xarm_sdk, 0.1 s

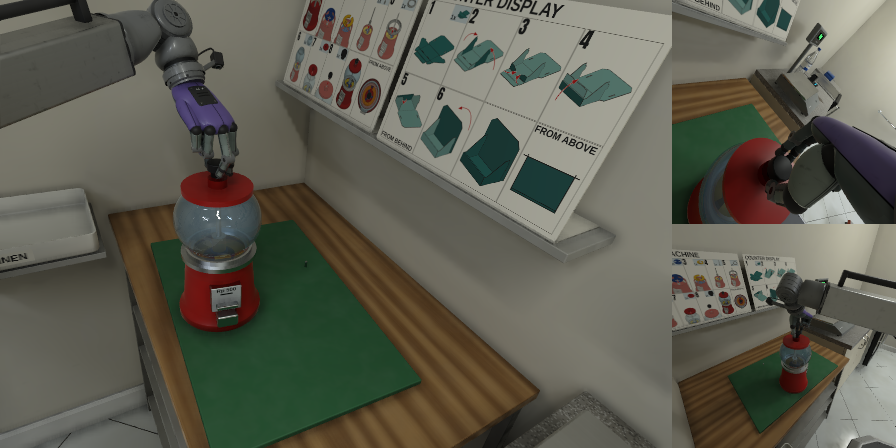R 700 -80 329, 0 0 -100, -18 -98 0, 31, tips 16 22 122, 24 68 123, 6 68 123, -8 28 65, -16 31 56. Base. Camera 203 -587 646, 76 40 -51, 53 -84 12
arm.set_servo_cartesian([700.0, -80.3, 328.7, -179.8, 0.2, -10.1])
arm.set_gripper_position(282)
arm.move_thumb(16.1, 22.1, 122.4)
arm.move_index(24.1, 68.3, 123.1)
arm.move_middle(6.0, 67.8, 122.7)
arm.move_ring(-7.7, 28.3, 65.2)
arm.move_little(-16.4, 30.6, 56.2)
base.move(0.0, 0.0, 0.0)

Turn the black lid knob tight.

arm.set_servo_cartesian([699.9, -79.9, 328.9, -179.8, 0.0, 6.1])
arm.set_gripper_position(351)
arm.move_thumb(15.3, 18.2, 121.4)
arm.move_index(24.0, 71.7, 123.1)
arm.move_middle(6.0, 71.3, 122.7)
arm.move_ring(-7.7, 28.4, 64.6)
arm.move_little(-15.8, 30.8, 57.5)
base.move(-0.2, -0.1, 0.0)
